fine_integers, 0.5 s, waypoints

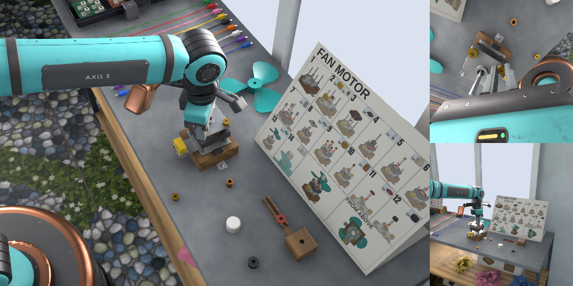R 654 82 128, 0 0 -100, -45 -89 0, 16. Camera 542 -517 926, 13 57 -81, 97 -23 0
65414,8166,12840,30543,-7290,20,1582

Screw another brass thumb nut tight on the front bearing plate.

65391,8118,12824,20304,-23913,-21,0
